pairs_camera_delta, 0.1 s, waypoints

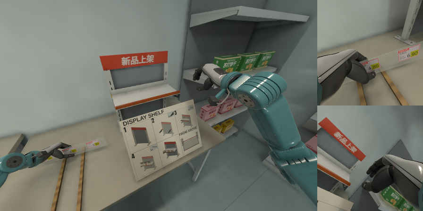R 166 -97 450, -18 19 97, -18 -97 16, 28, tips 15 25 124, 21 68 125, 4 68 126. L -472 268 578, 50 60 63, 41 48 -78, 1, tips 16 -41 121, 21 -56 124, 4 -58 124. Base. Head -12 35. Camera 588, 0 -82 -57

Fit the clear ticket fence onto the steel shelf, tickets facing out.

R: position x=+0 y=+1 z=-1 rotation rx=-0.3 ry=-0.2 rz=-0.2 grip=+1 thumb thumb_x=+0 thumb_y=+0 thumb_z=+0 index index_x=+0 index_y=-1 index_z=+0 middle middle_x=+0 middle_y=+0 middle_z=+0 | L: position x=+0 y=-3 z=-2 rotation rx=+1.4 ry=+1.3 rz=-2.8 grip=-1 thumb thumb_x=+0 thumb_y=-2 thumb_z=+0 index index_x=-1 index_y=+5 index_z=-2 middle middle_x=+0 middle_y=+2 middle_z=+0 | base forward=+0 left=+1 turn_left=+0.0 | head pan=-0.3 tilt=+0.3
